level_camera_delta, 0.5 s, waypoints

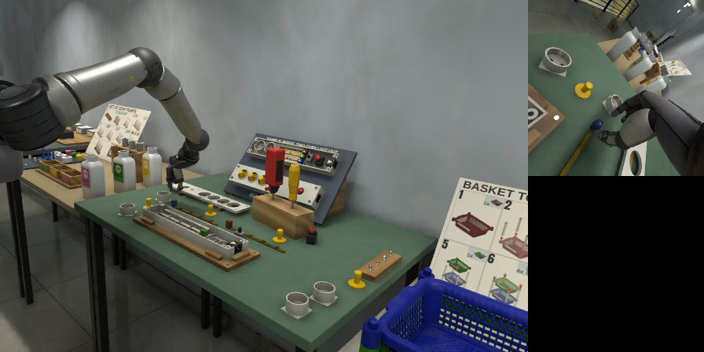R -264 373 1175, 0 100 0, -73 0 69, 18, tips 13 18 104, 12 60 105, 6 37 62, -8 34 56. Base. Camera 433, 1 26 97, 100 -5 0

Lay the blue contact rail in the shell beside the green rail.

R497511503500497500500t500500500i501500499m499500500r500500500 B500500500
